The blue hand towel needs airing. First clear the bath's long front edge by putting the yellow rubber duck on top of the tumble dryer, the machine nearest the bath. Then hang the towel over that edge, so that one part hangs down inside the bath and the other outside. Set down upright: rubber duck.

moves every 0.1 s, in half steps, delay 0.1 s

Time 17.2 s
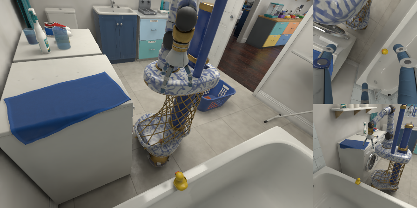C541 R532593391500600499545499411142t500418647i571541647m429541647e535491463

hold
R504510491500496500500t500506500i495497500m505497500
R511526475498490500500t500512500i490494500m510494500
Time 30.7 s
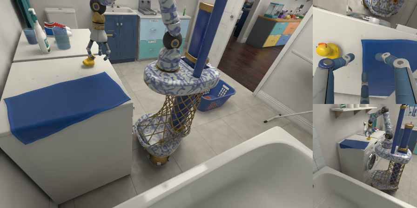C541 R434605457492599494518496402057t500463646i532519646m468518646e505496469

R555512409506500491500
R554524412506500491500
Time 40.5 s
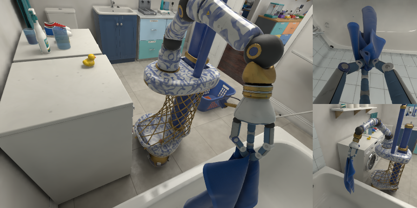C541 R574585301510587452599487498005t500494647i507509646m489506647e538524407

R503518495
hold
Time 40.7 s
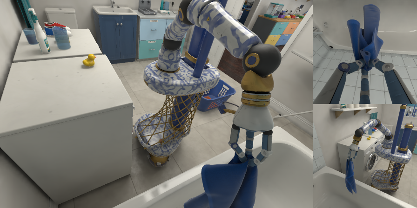C541 R574589300511587452599487498005t500494647i507509646m489506647e538526406

R498500500
hold
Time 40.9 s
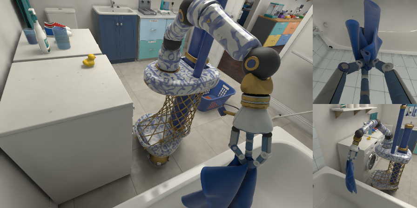C541 R575590300511587452599487498005t500494647i507509646m489506647e538526406

hold
R495520503502500500500
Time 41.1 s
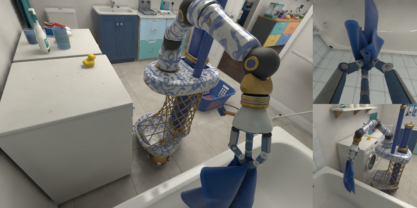C541 R574590300511587451599487498005t500494647i507509646m489506647e538526405

R491544508504500501500
R490572510509500502500
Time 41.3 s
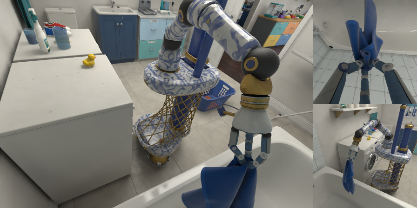C541 R574591300511587452599487498005t500494647i507509646m489506647e538526405

R492588512511498502500
R493600514511498502500
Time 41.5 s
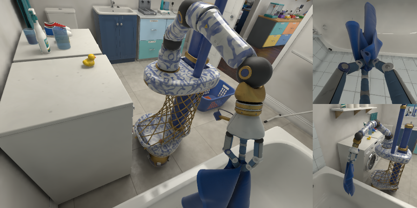C541 R573598301510588454599488498005t500494647i507509646m489506647e538528404

R493602516511500504500
R493604518513500504500
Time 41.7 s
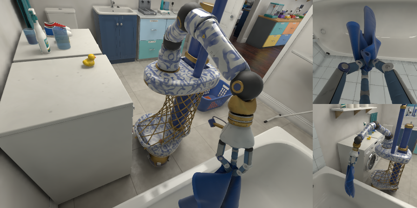C541 R572606302510590457599488498005t500494647i507509646m489506647e537531402

R493604516513500502500
R490604520511500502500
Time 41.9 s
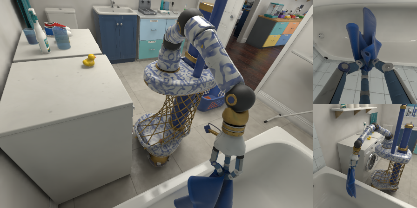C541 R572617303508592461599490497005t500494647i507509646m489506647e538536399

R487600527511500502500
R482596534513500504500
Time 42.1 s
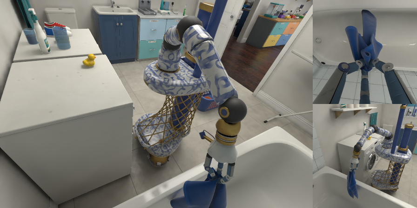C541 R571629305508593465599491497005t500494647i507509646m489506647e538541397

R478592541513500504500
R474586552513500502500
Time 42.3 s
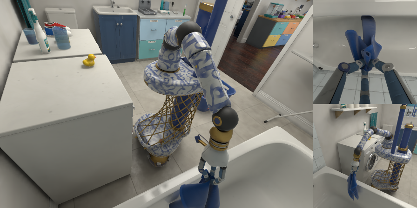C541 R569642309506595470600492496005t500494647i507509646m489506647e538545395

R469578561513500502500
R465570568513500504500
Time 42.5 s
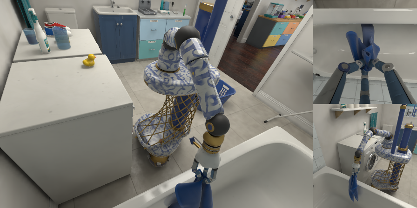C541 R566652315506597475600493496005t500494647i507509646m489506647e536548394

R462562575513500504500
R457552582515500503500
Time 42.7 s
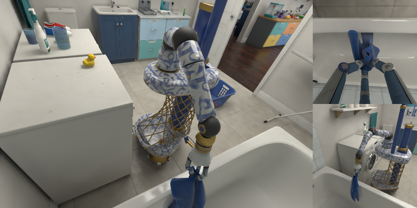C541 R562660322505598479600494496005t500494647i507509646m489506647e535548394

R456544586515500503500
R456542586515500503500
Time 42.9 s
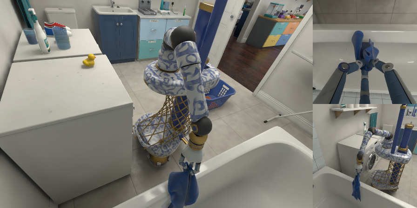C541 R559665328504598482600495495004t500494647i507509646m489506647e533547394

R456544586515500503500
R459552582515500503500
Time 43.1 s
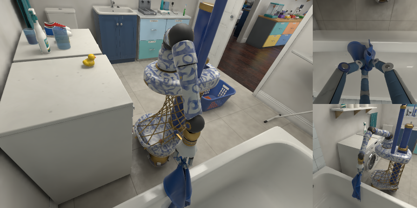C541 R554669337503599487600497495004t500494647i507509646m489506647e531546395

R462560577515500503500
R467570568513500502500
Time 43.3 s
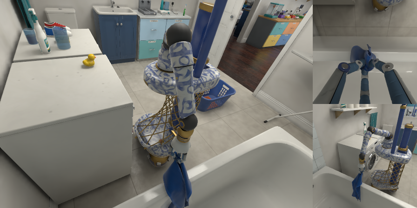C541 R548676349501600494600499495004t500494647i507509646m489506647e529546395

R469580559509500502500
R475590548
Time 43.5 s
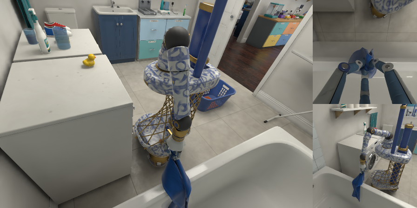C541 R545684356501600498600499495004t500494647i507509646m489506647e528550394

R481594538
R487600527
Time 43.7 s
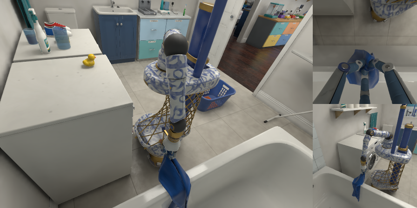C541 R542691360500600500600500495004t500494647i507509646m489506647e528556392

R491604518
R496600509
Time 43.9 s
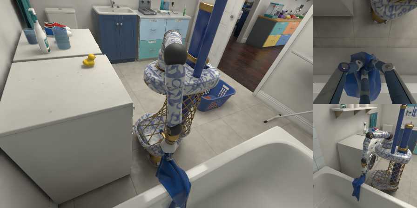C541 R540701364500600500600500495004t500494647i507509646m489506647e529565390

R497596505
R498580502
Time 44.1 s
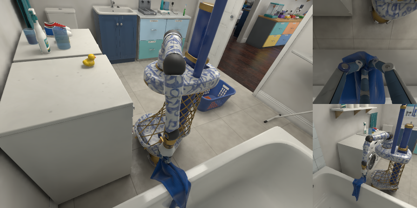C541 R540715366500600500600500495004t500494647i507509646m489506647e530575390

R500568500
R500552500
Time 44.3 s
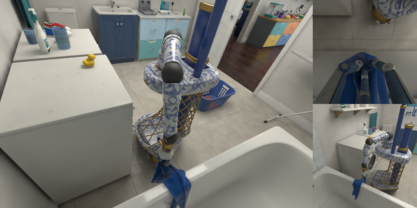C541 R540724366500600500600500495004t500494647i507509646m489506647e530584390

R500536500
R500520500
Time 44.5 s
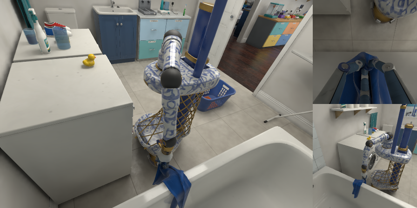C541 R540730366500600500600500495004t500494647i507509646m489506647e530591391

hold
hold
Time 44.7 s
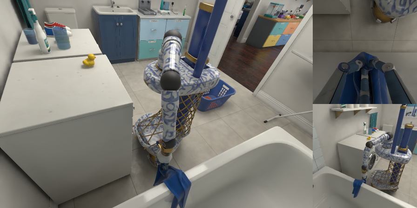C541 R540733366500600500600500495004t500494647i507509646m489506647e530593392

hold
hold
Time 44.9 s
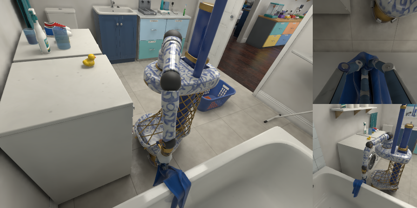C541 R540733366500600500600500495004t500494647i507509646m489506647e530593392

R500502498t500529479i469477470m535480469
R501504496t500509492i487487487m518490486
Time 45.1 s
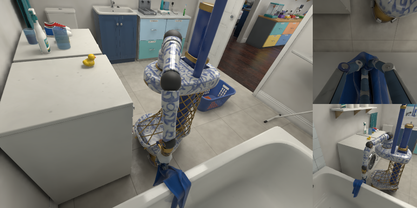C541 R540733366500600500600500495004t500494647i507509646m489506647e530593392

R501506496t500479500i515503499m489506498
R504506497t500469500i529512500m475515499
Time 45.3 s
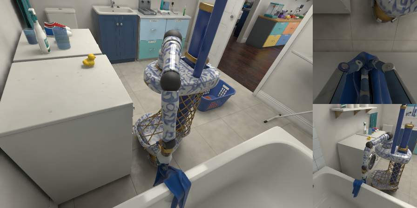C541 R540733365500600500600500495005t500493647i507509646m488506647e530594392

R503506495t500468500i533515501m472518500
R503506495t500476500i523512501m477515501
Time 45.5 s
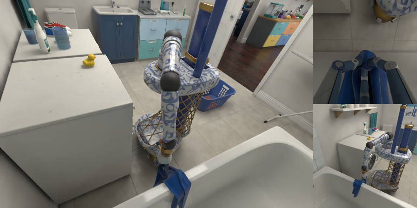C541 R540734365500600500600500495025t500479646i517510645m482509645e530595392

R501506496t500489500i509505500m491506500
R501506496t500497500
